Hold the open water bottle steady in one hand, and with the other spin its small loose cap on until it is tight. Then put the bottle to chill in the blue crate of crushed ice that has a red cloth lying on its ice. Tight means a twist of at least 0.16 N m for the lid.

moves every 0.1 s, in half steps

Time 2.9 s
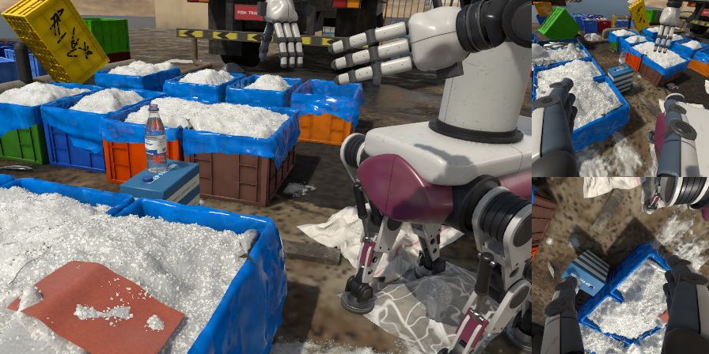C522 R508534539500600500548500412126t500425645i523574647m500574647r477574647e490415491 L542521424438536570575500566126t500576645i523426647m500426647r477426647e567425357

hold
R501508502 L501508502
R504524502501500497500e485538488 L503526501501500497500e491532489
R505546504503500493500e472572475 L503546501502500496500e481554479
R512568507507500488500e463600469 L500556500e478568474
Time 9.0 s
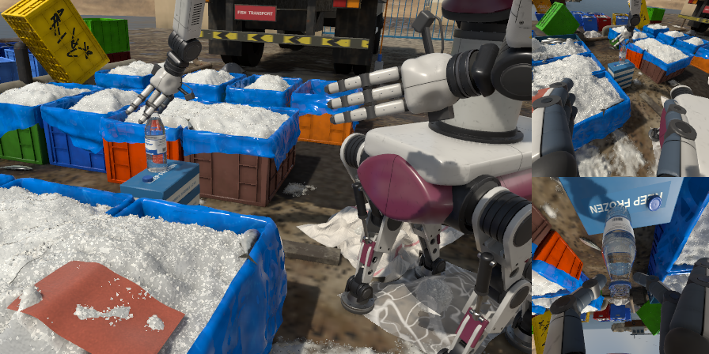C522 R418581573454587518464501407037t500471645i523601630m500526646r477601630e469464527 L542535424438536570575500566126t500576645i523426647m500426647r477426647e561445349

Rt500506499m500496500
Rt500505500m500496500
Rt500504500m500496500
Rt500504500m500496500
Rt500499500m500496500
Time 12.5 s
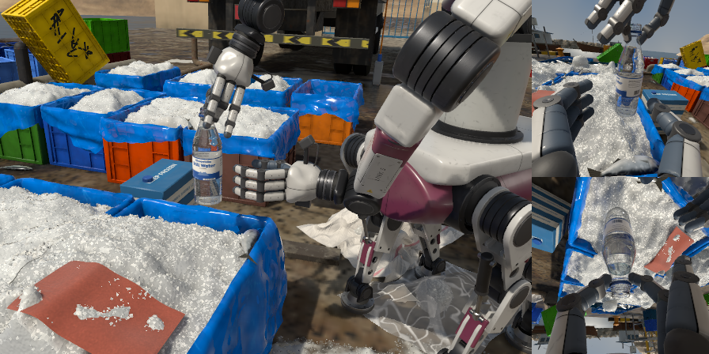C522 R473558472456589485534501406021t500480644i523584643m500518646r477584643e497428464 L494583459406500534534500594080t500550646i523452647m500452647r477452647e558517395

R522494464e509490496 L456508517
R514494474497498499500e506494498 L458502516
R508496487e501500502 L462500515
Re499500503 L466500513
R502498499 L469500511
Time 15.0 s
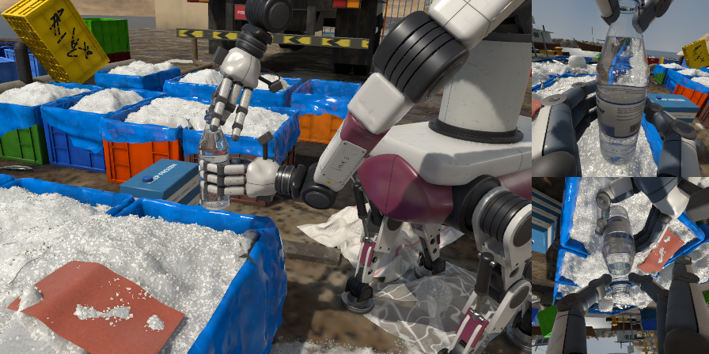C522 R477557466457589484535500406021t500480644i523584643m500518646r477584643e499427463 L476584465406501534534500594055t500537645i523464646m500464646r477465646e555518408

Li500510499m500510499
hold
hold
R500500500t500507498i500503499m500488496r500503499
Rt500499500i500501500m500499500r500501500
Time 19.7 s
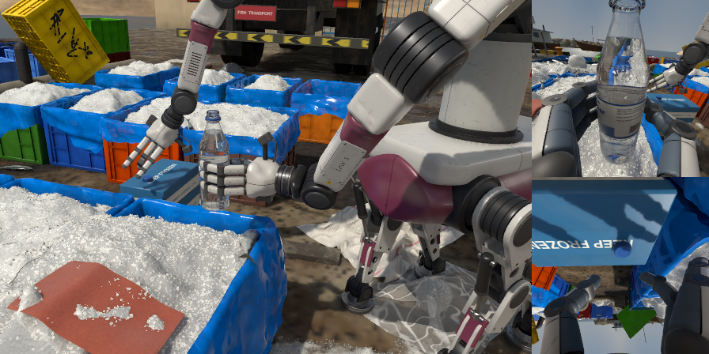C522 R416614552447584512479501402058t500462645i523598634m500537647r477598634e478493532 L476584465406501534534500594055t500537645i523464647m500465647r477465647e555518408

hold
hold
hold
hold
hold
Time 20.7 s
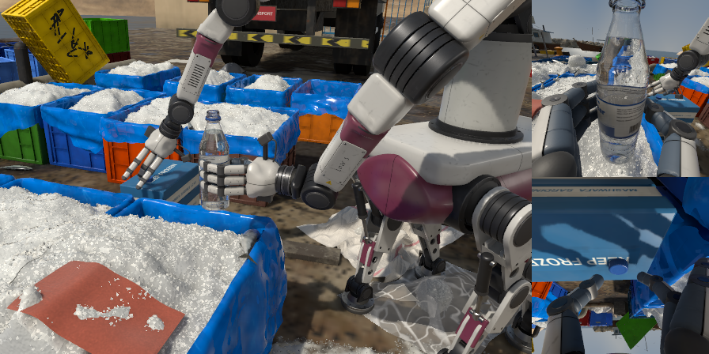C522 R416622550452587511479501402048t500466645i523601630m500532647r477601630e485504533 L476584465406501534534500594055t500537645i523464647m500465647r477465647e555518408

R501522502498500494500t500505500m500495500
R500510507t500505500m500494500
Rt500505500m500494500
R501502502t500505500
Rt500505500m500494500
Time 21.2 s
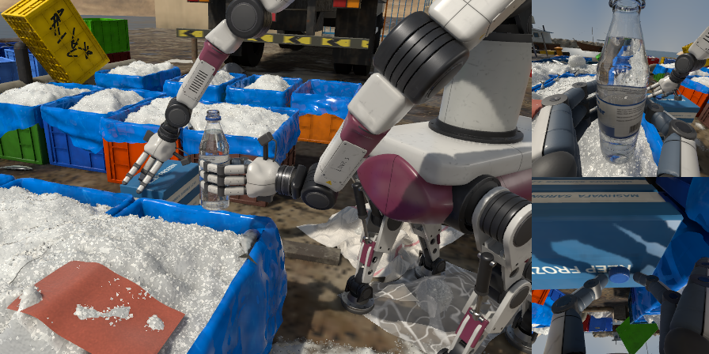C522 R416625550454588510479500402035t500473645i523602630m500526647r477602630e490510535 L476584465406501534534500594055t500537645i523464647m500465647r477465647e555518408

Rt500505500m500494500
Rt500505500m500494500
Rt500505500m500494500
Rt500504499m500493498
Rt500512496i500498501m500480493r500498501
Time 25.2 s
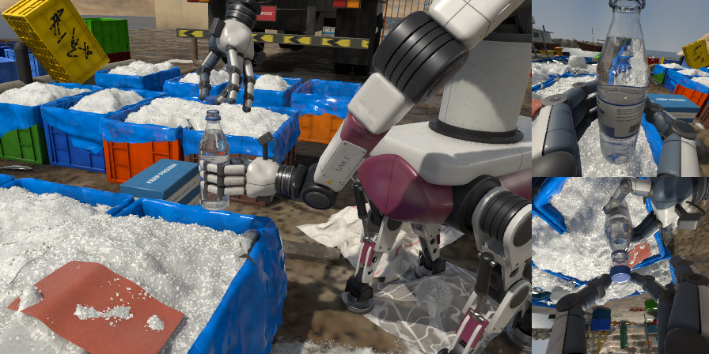C522 R476545465469589466574500433025t500479645i523577645m500521647r477577645e491414481 L476584465406501534534500594055t500537645i523464647m500465647r477465647e555518408

R501518497506500501500
R500518500
R499520503e489522498
R498522501e487524499
R501514502e493516497
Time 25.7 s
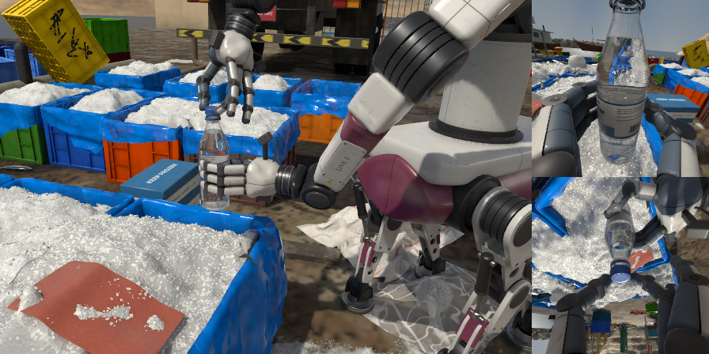C522 R475550465468589468575502433025t500479645i523577645m500521647r477577645e490419478 L476584466406501534534500594055t500538645i523464647m500465647r477465647e555518408

Re499506498
Rt500513496m500480493
R500502500t500515495i500501500m500477491r500501500
R500504500t500518493m500472488e493504507
Rt500520492m500469486e478502532
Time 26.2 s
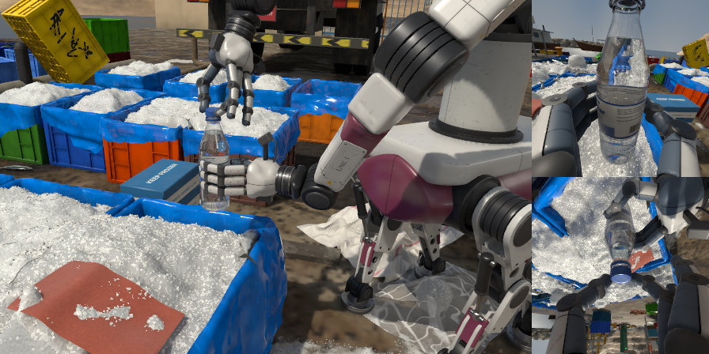C522 R475551465468589468574502433024t500479645i523578645m500521646r477578645e490420478 L476584466406501534534500594055t500538645i523464647m500465647r477465647e555518408

Rt500522491m500467484e462504561
Re455508578
Rt500521491e456514582
Re456520586
Re461526586
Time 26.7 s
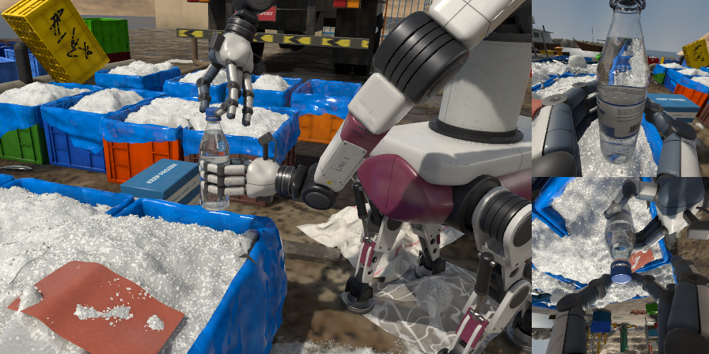C522 R475551465468589468574503433023t500480644i523578645m500521646r477578645e480422497 L476584466406501534534500594055t500538645i523464647m500465647r477465647e555518408

Re465530585
R500500500500512500500e476532561
R503502501498538501500
R503502498500566500500e499520469
R503502498502590499500
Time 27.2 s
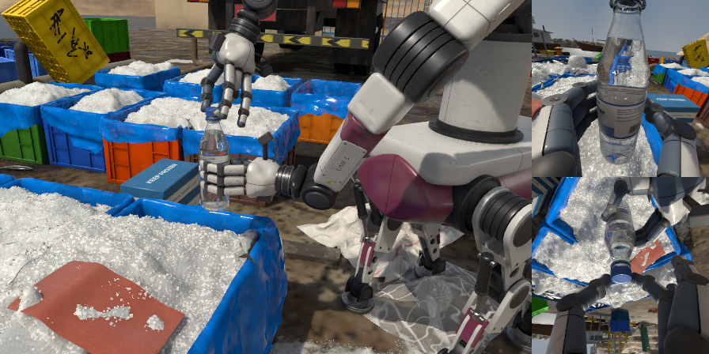C522 R475551465461589477555503417023t500480644i523578645m500521646r477578645e475428506 L476584465406501534534500594055t500538645i523464647m500465647r477465647e555518408

R501502497503606493500e508514447
R502502496501612487500
R501500497497614481500e499512488
R499500498491614479500
R500500500486614478500
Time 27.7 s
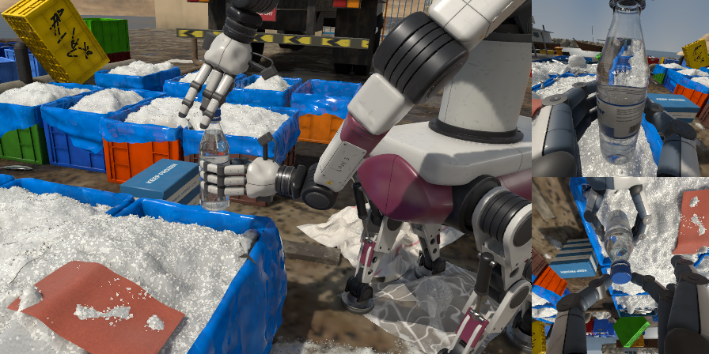C522 R475551466469594515461502408023t500480644i523578645m500521646r477578645e476431499 L476584465406501534534499594055t500537645i523464647m500465647r477465647e555518408

R500500500480612480500
R500500500475612483500
R499500503472614490500
R499500503473614496500
R502500499477612501500
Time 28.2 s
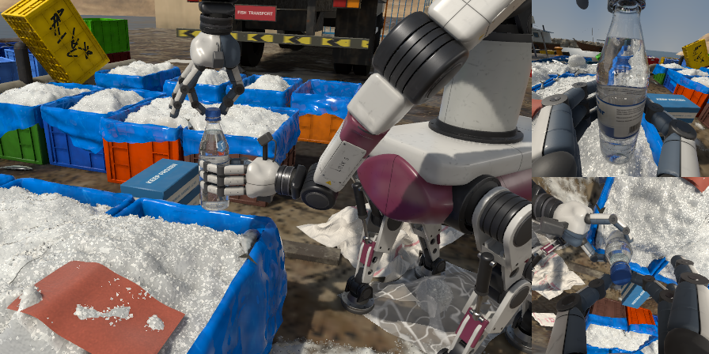C522 R476551466495599512403498475023t500480644i523578645m500521646r477578645e472435514 L476584465406501534534499594055t500537645i523464647m500465647r477465647e555518408

R503500498483610504500
R503500498491610504500
R502500496496610505500
R501500494499610506500
R499500496499610506500
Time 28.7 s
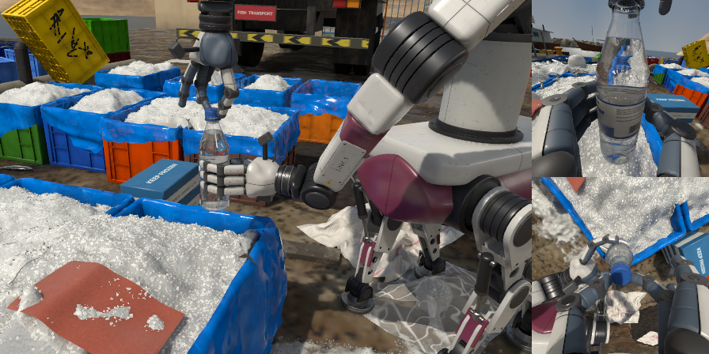C522 R477551465499600505435495576023t500480644i523578645m500521646r477578645e471436517 L476584465406501534534499594055t500537645i523464647m500465647r477465647e555518408

R498500497498610504500
R498500497498604504500
R499500496499592503500
R501500497499578503500
R499500498499568503500
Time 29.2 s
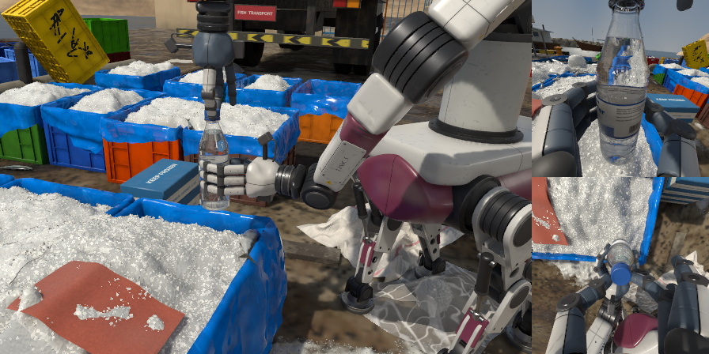C522 R477551464500600505517495598023t500480644i523578645m500521646r477578645e471436517 L476584465406501534534499594055t500537645i523464647m500465647r477465647e555518408

R497500499501558502500
R497500499500548500500
R499500498498540501500t500516494i500499500m500473489r500499500
R499500498499532503500m500472488
R500500500501522502500t500519492m500469486
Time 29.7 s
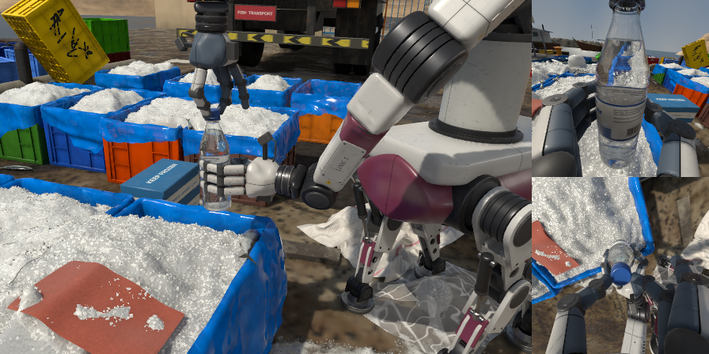C522 R477551464501600504556496583024t500480644i523577645m500521646r477577645e471436517 L476584465406501534534499594052t500535645i523465647m500465647r477466647e555518408

Rt500518493m500470487 Lt500487498i500510498r500510498
R498500501m500469486
Rt500521491m500466483
hold
Rm500466484
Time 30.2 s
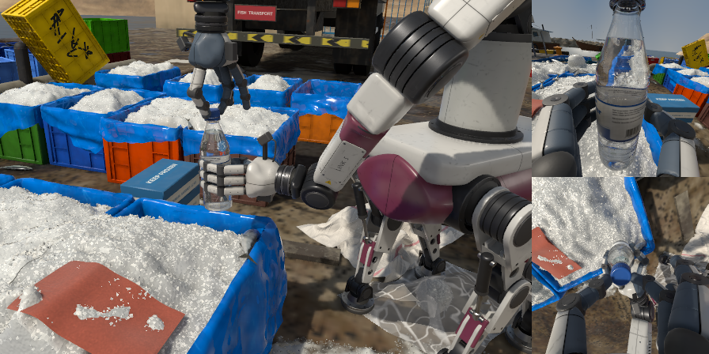C522 R476551464501600505559495580023t500480644i523577645m500521646r477577645e471436517 L476584466406501534534499594052t500536645i523465647m500466647r477466647e555518408

hold
hold
R499500498500512500500 Lt500484497i500511498m500510498r500510498
R499500498500524500500 Lt500481495i500513497m500512497r500512497
R499500498500530500500 Lt500480495
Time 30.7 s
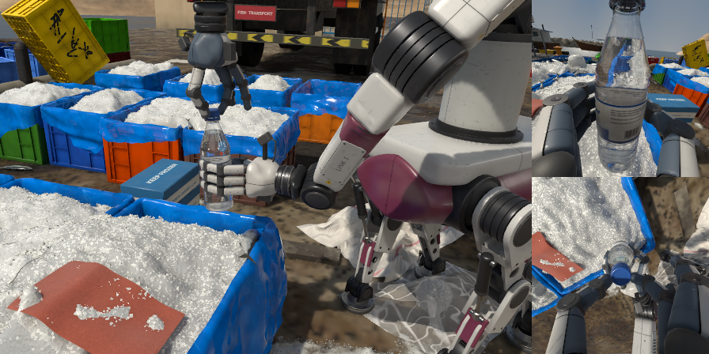C522 R476551464502600505566495575023t500480644i523577645m500521646r477577645e471436517 L476584465406501534534499594051t500535645i523466647m500466646r477467646e555518408

R498500501501528502500 Lt500478495i500515497m500514497r500514497
R498500501501518502500
hold
hold
R500500500500512500500
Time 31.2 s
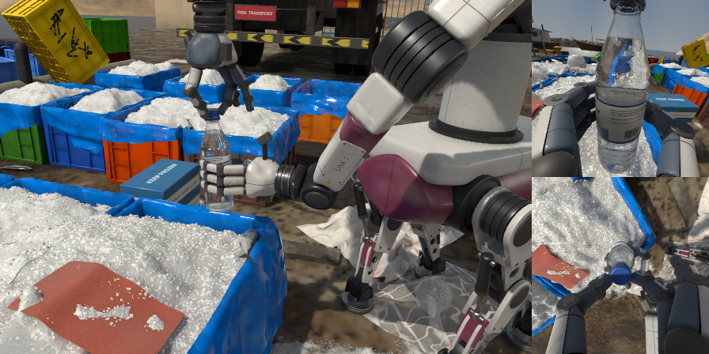C522 R476551464502600505575495566023t500480644i523577645m500521646r477577645e471436516 L476584466406501534534499594050t500535644i523466647m500467646r477467646e554518408

R499500498502524499500
R499500498502530499500
R497500499500528500500
R498500501500518500500t500517493m500471487
Rt500517493m500471486
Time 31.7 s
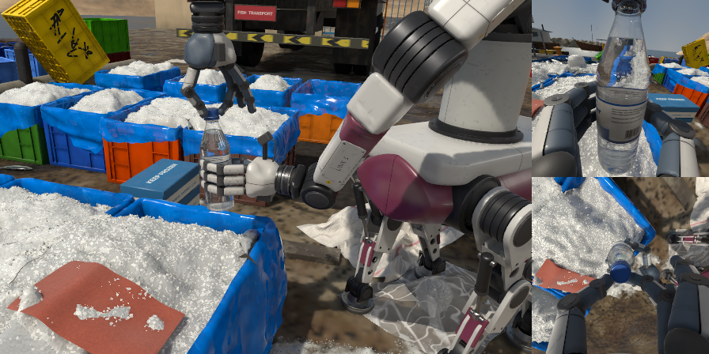C522 R476551464504600505587494550020t500481644i523577645m500519646r477577645e471436516 L476584466406501534534500594050t500535645i523467647m500467646r477468646e554518408

Rt500519492m500468484
hold
hold
Rt500510497m500483494
Rt500499500m500500501
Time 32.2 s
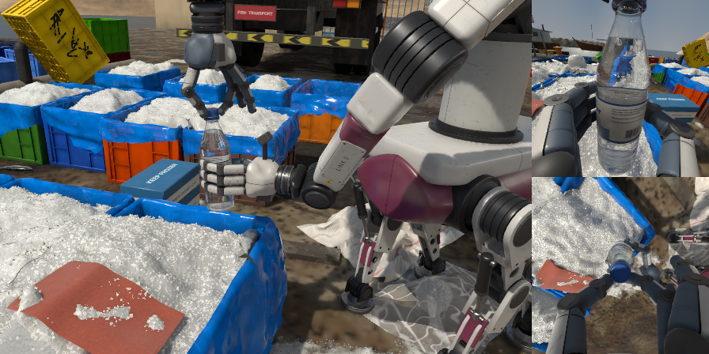C522 R476551464504600505587494549020t500481644i523577645m500519646r477577645e471436516 L476584466406501534534500594050t500535645i523467647m500467646r477468646e554518408

Rt500498500m500501500
Rt500497500m500502500
Rt500497500m500502499
Rt500492500i500507497m500507499r500507497
Rt500491500i500514492m500508499r500514492
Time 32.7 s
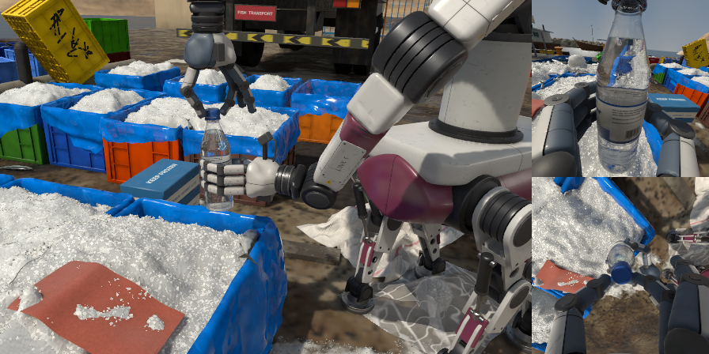C522 R476551464504600505587494549031t500476644i523579645m500525647r477579645e471436516 L476584465406501534534500594050t500535645i523467647m500467646r477468646e555518408

Ri500516490m500508499r500514492
Ri500513491m500504500r500513491
Ri500510493m500500501r500511492
R499498503r500508494
R498498508i500505497r500505496
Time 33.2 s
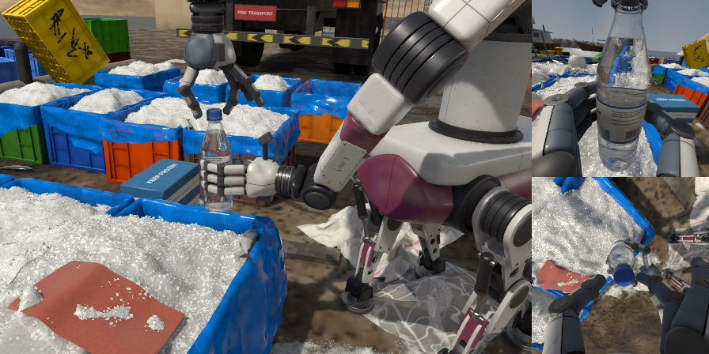C522 R476551464504600505587494549044t500469644i523597633m500531647r477598633e471436517 L476584465406501534534500594050t500535645i523467647m500467646r477468646e555518408

R499500510t500499501i500504497m500499500r500504497
R499500506i500503497
Rr500503498
Ri500504496
Ri500504496
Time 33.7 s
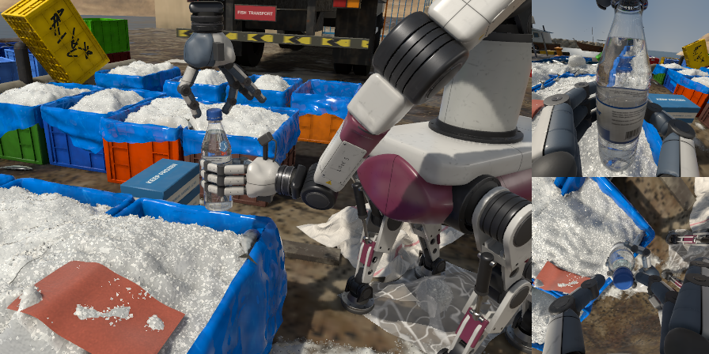C522 R475551465504600505587494549045t500468645i523599633m500530647r477603629e471436518 L476584465406500534534500594050t500535645i523467647m500467646r477468646e555518408

hold
hold
R507502500492500503500t500506500m500495500
R513504501488500503500
R511502502t500506500i500504496m500495500
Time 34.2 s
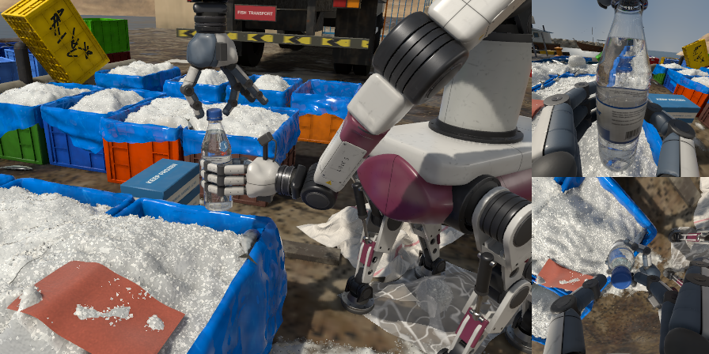C522 R477552465502600501587498549038t500472645i523599633m500527647r477603629e471436519 L476584466406500534534500594050t500535645i523467647m500467646r477468646e555518408

Rt500506500m500495500
R502500499498500501500t500506500m500495500
Rt500506500m500495500
R501500502t500500499m500494500
Rt500508497i500503497m500488496r500498501
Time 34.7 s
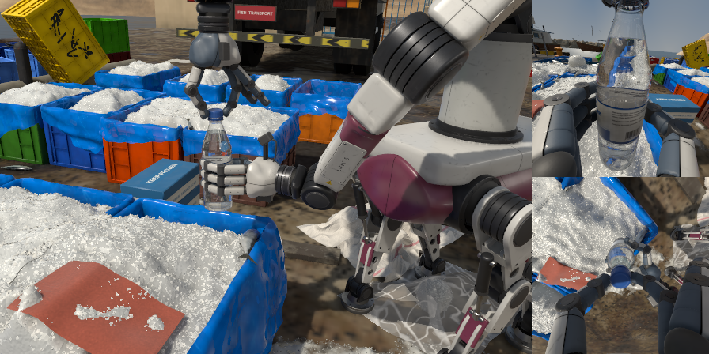C522 R477552465502600499587499549028t500476646i523598633m500522647r477603629e471436520 L476584466406500534534500594050t500535645i523467646m500467646r477468646e555518408

Rt500517494i500501500m500476490r500496504
Rt500525490i500497502m500468484r500494505
Rt500524490i500495504m500469485r500494505
Rt500524490i500494505m500468484r500494505
Ri500493505r500494505 Lt500483497i500510498m500509499r500510499
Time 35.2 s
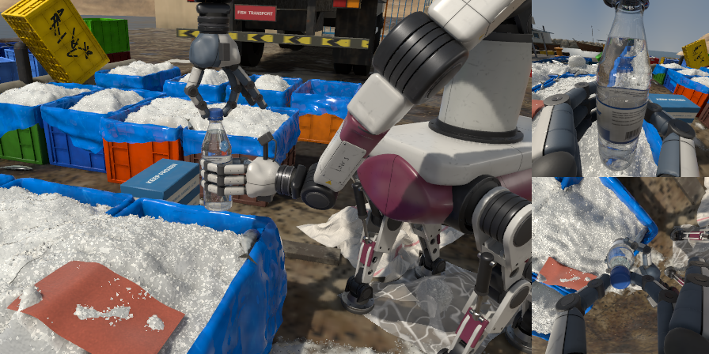C522 R477552465502600499587499549024t500478645i523594636m500520646r477596635e471436520 L476584466406500534534500594050t500535645i523467646m500467646r477468646e555518408

Ri500495503r500493505 Lt500494500i500503500m500503500r500503500
Lt500501500i500499500m500499500r500499500
Ri500496502 Lt500502500i500498500m500498500r500498500
Ri500494503r500497502 Lt500502500i500497500m500497500r500497500
Ri500494503r500497502 Lt500503500i500496500m500496500r500497500
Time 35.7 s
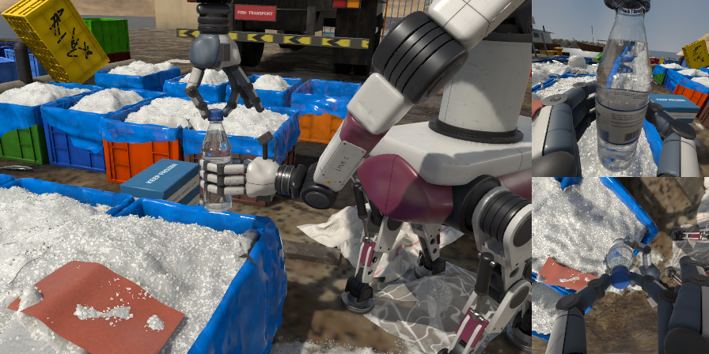C522 R477552465502600499587499549024t500478645i523586641m500520646r477588640e471436520 L476584466406500534534500594056t500538645i523465647m500465646r477465646e555518408

Ri500494503 Lt500506500i500494500m500494500r500494500
Ri500494503 Lt500504500
Li500497500m500497500
hold
L502500499
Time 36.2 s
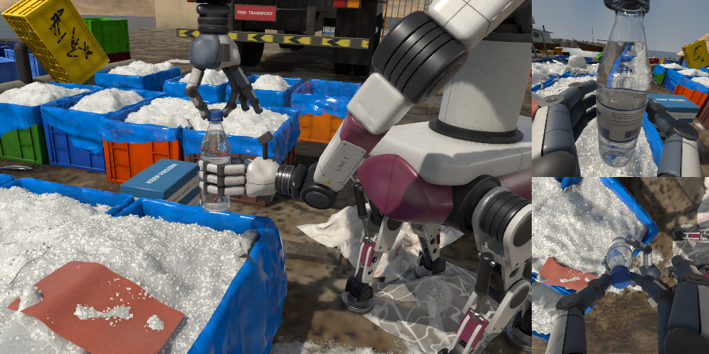C522 R477552465502600499587499549024t500478645i523578645m500520646r477586642e471436520 L476584465406501534534500594065t500542645i523459647m500459646r477459646e555518408

L509500496
L517500493
L514498496
hold
hold
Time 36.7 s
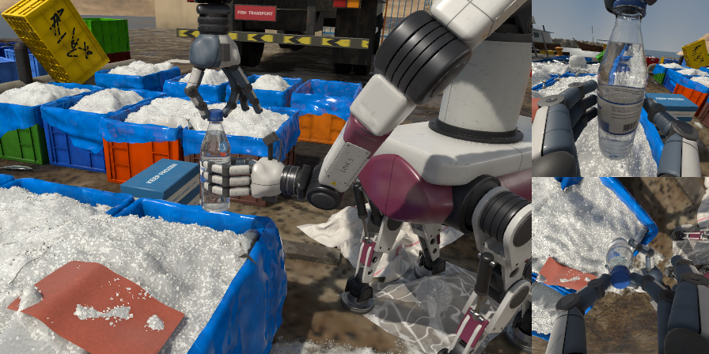C522 R477552465502600499587499549024t500478645i523578645m500520646r477586642e471436520 L478584465406501534534500594065t500542645i523459647m500459646r477459646e555518405

hold
Lt500492500i500508500m500508500r500508500
Lt500488500i500512500m500512500r500512500
Lt500488500i500512500m500512500r500512500
Lt500495499i500501500m500501500r500500499
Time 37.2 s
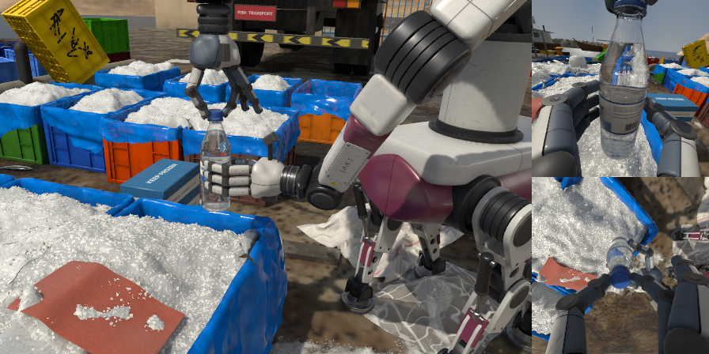C522 R477552465502600499587499549024t500478645i523578645m500520646r477586642e471436520 L478584465406501534534499594058t500540646i523464647m500464647r477464647e555518406

Lt500485497i500503499m500503499r500503499
Lt500476494i500508498m500508498r500508498
Lt500476494i500511498m500511498r500512498
Lt500476494i500514498m500514498r500514498
hold
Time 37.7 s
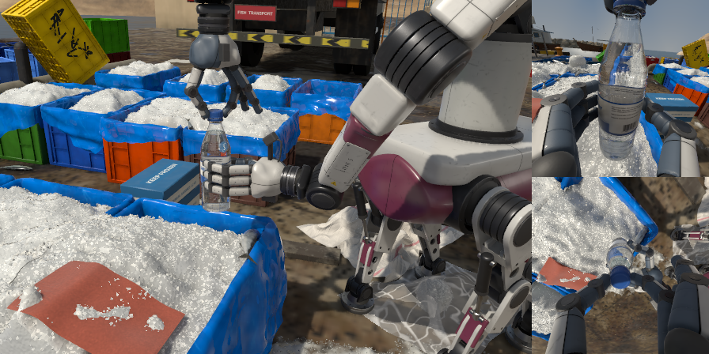C522 R477552465502600499587499549024t500478645i523578645m500520646r477586642e471436520 L478584465406501534534500594057t500537645i523463647m500463647r477463646e555518406

hold
R500498500500512500500
R500500500500524500500
R500500500500528500500 L500500500
R500500500500528500500
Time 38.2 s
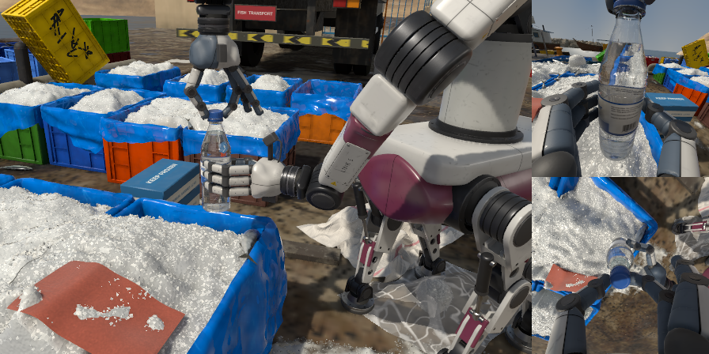C522 R477553465502600499592499539024t500478645i523578645m500520646r477586642e471436520 L478584465406501534534500594056t500537645i523463647m500463647r477463646e555518406

R500498500500524500500e502494496
R500498500500518500500
hold
hold
hold
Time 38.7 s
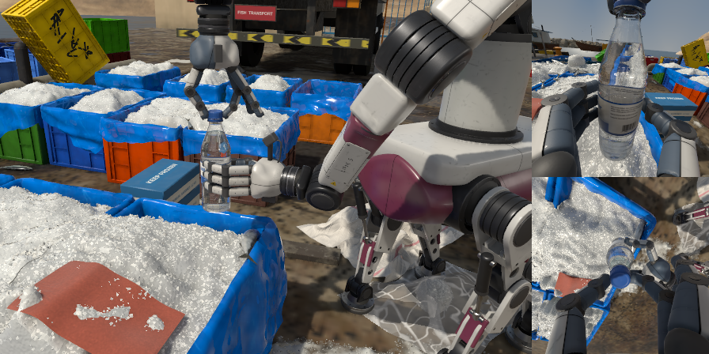C522 R477553465502600499597499526024t500478645i523578645m500520646r477586642e471436519 L478584465406501534534500594056t500537644i523463647m500463647r477463647e555518406

hold
hold
hold
Rt500512496m500482494
Rt500501500m500499500
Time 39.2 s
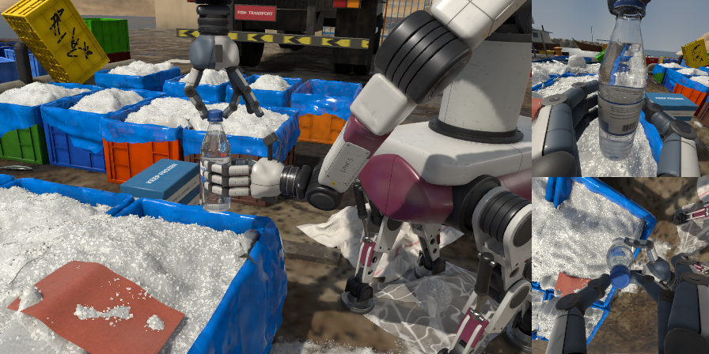C522 R477553465502600499597499526025t500478645i523578645m500521647r477586642e471435519 L478584465406501534534500594056t500537644i523463647m500463647r477463647e555518406

Rt500498500m500501500
Rt500497500m500502500
Rt500496499m500503499
Rt500493499i500507497m500507499r500505497
Rt500491500i500514492m500509500r500509494
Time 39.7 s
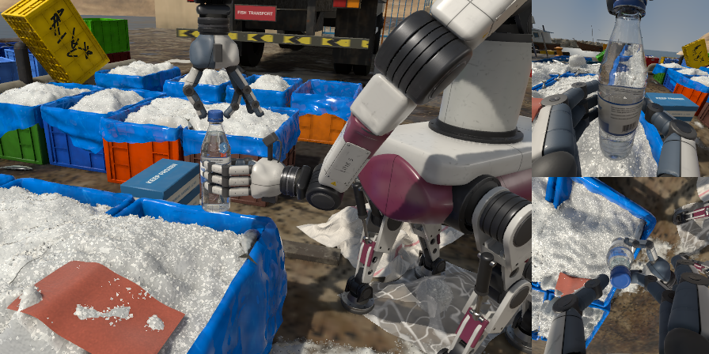C522 R477552465502600499597499525035t500473645i523580645m500525646r477587641e471435519 L478584465406501534534500594056t500537644i523463647m500463647r477463647e555518406

Rt500493500i500514492m500507500r500511492
Ri500513491r500509493
Ri500512491r500507494
R501486502i500509493r500506495
R499464503r500504497
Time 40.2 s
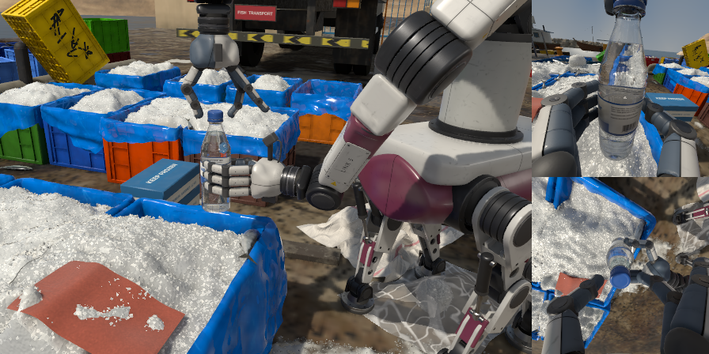C522 R477552465502600499597499525048t500466645i523600631m500532646r477598633e471435520 L478584465406501534534499594056t500537644i523463647m500463647r477463647e555518406

R499460503i500502498r500504496 L501498502e508508494
R500478500i500501499 Le525520483
Rr500502498 Le538530477
Ri500503497 Le542532480
Le546532486
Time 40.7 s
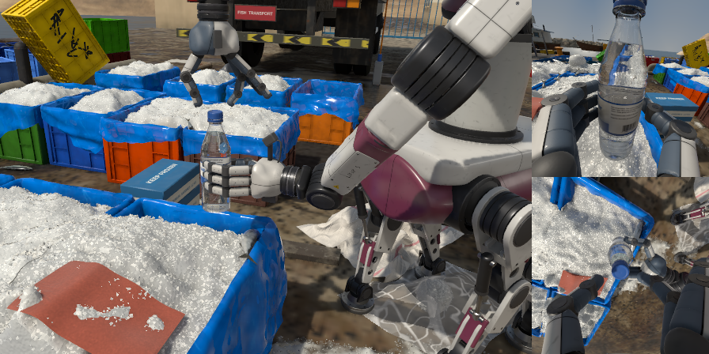C522 R477547466502600499597499525048t500466645i523601631m500532646r477602629e472431522 L478584465406501534534500594056t500537644i523463647m500463647r477463647e562523403

Le547532491
Le547530498
Le547528502
L500496500501500502500e546528508
Le544526512
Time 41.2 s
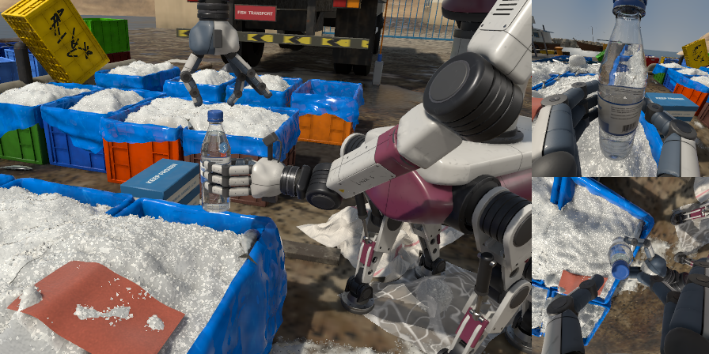C522 R477546466502600499597499525048t500466645i523601631m500532646r477602629e472431522 L478584465406501534534499594056t500537644i523463647m500463647r477463647e574531402

Le542524516
Le541522518
Le539520522
R498498504 L501500497498500501500e535516520
R489482517 L501502483489500498500e529510500
